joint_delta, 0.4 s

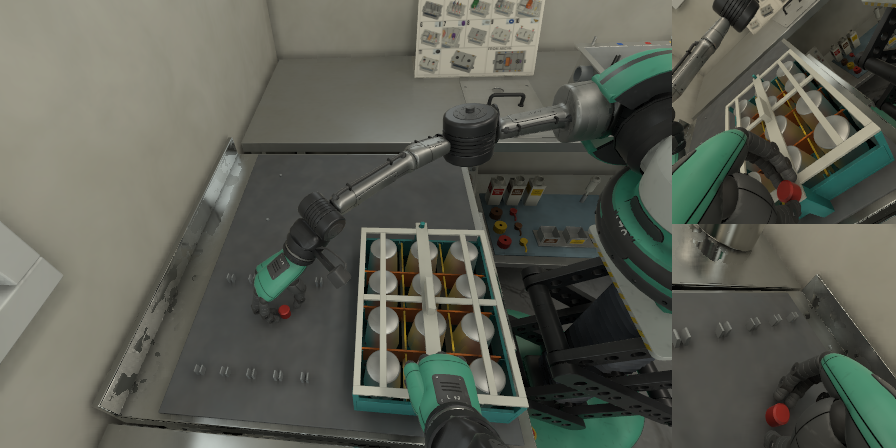R joints 95 -2 -83 42 70 -53 16, 700 88 24, 0 -1 -100, 86 51 0, 31, tips 15 24 124, 24 70 125, 6 69 125, -10 40 66, -22 39 60. L joints 92 80 -73 109 125 -77 -63, 439 259 112, 2 -4 -100, 0 100 -4, 16, tips 15 -31 124, 24 -62 125, 6 -63 125, -10 -43 55, -22 -42 51. Torso joints 176. Base. Camera 533 398 624, 11 -66 -74, -99 -9 -7

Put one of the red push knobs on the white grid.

R500500500501500500500500t500500500r500500500l500500500 L513494514498505481518509t500504500i500496500m500496500r500500501l500500500 B500500500
